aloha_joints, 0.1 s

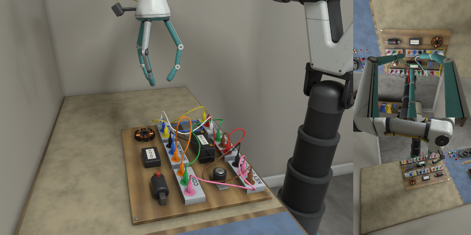R joints 106 57 -103 105 -79 86 4, 473 -212 258, 0 7 -100, -74 -67 -5, 50, tips 0 -32 200, 27 15 199, -27 16 200. Torso joints 466. Base. Camera 785 384 474, -48 -76 -44, -85 53 0
[1.856, 0.995, -1.797, 1.826, -1.378, 1.494, 0.075, 0.29, 0.000, -0.032, 0.200, 0.027, 0.015, 0.199, -0.027, 0.016, 0.200, 0.466, 0.000, 0.000, 0.000]

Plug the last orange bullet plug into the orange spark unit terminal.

[1.899, 0.973, -1.794, 1.755, -1.387, 1.587, 0.029, 0.46, 0.000, -0.049, 0.200, 0.043, 0.024, 0.199, -0.042, 0.025, 0.200, 0.466, 0.000, 0.000, 0.000]
